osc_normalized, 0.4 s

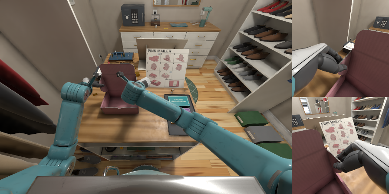R 547 43 164, 58 39 -72, 56 -83 1, 2, tips 18 36 125, 25 54 127, 5 52 125. L 545 262 162, 58 -37 -73, -55 -83 -2, 1, tips 18 -40 125, 21 -59 126, 5 -54 126. Base. Head 0 50. Camera 127 0 553, 64 0 -77, 0 -100 0

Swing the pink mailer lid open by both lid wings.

[0.043, -0.092, -0.003, 0.002, 0.005, 0.168, 0.56, 0.000, -0.093, 0.001, 0.003, 0.085, -0.012, -0.005, 0.081, -0.002, 0.040, 0.092, 0.002, 0.003, -0.002, -0.182, 0.56, -0.012, 0.080, 0.002, 0.001, -0.082, -0.004, 0.001, -0.081, 0.003, 0.000, 0.000, 0.000, 0.000, 0.000]
